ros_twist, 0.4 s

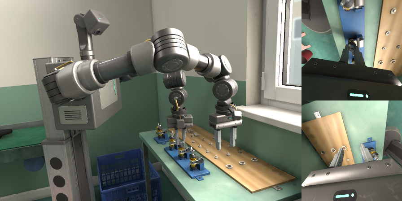R 619 -139 132, 0 0 -100, -89 -45 0, 51. L 448 -2 87, 0 0 -100, 99 12 0, 17. Base. Camera 481 -899 455, -17 97 -19, 98 16 -7

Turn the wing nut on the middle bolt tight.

right_twist: {linear: {x: 0.000, y: 0.000, z: 0.000}, angular: {x: 0.00, y: 0.00, z: 0.00}}
right_gripper: {position: 0.051}
left_twist: {linear: {x: 0.002, y: 0.000, z: 0.000}, angular: {x: 0.00, y: 0.00, z: -2.05}}
left_gripper: {position: 0.000}
cmd_vel: {linear: {x: 0.000, y: 0.000}, angular: {z: 0.000}}
